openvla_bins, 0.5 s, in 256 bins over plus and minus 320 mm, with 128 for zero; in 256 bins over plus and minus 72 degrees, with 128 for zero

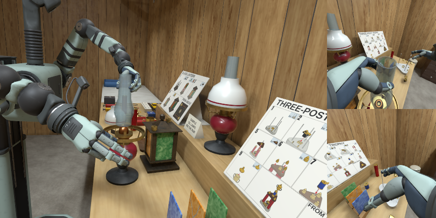R -95 84 461, 69 52 50, 44 24 -86, 81, tips 12 -10 103, 20 89 104, 5 90 105, -8 34 55. L -141 -79 794, -30 74 -60, -95 -15 28, 39, tips 14 -13 105, 20 -64 105, 5 -66 105, -9 -36 47. Base. Camera 502, 8 -97 -25

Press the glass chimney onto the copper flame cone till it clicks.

128 128 128 128 128 128 255 128 128 128 128 128 128 128 128 128 128 128 128 128 128 128 128 128 128 78 128 128 128 128 128 128 128 128 128 128 128 128 128 128 128
